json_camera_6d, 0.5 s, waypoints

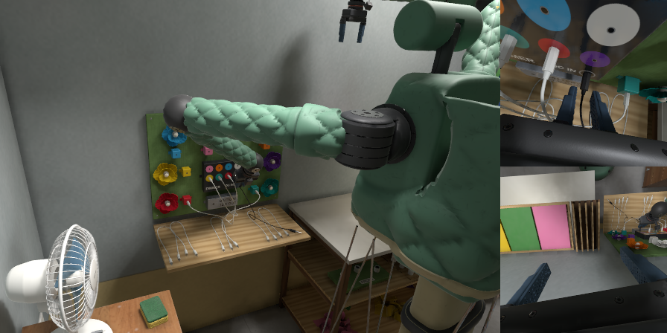R 445 -562 1475, -5 92 38, -83 17 -53, 110. L -47 89 1626, -30 51 81, 90 -13 41, 22. Base. Camera 906, 5 -92 -38
{"right": {"position": [0.445, -0.562, 1.475], "rotation": [0.555, 0.344, -0.757, -0.830, 0.171, -0.531], "gripper": 0.110}, "left": {"position": [-0.047, 0.089, 1.626], "rotation": [-0.313, -0.850, 0.423, 0.902, -0.126, 0.414], "gripper": 0.022}, "base": [0.000, 0.000, 0.000]}

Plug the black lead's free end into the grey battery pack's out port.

{"right": {"position": [0.445, -0.562, 1.474], "rotation": [0.555, 0.345, -0.757, -0.830, 0.173, -0.530], "gripper": 0.110}, "left": {"position": [0.020, 0.101, 1.563], "rotation": [-0.707, -0.633, 0.315, 0.593, -0.289, 0.751], "gripper": 0.031}, "base": [0.000, 0.000, 0.000]}
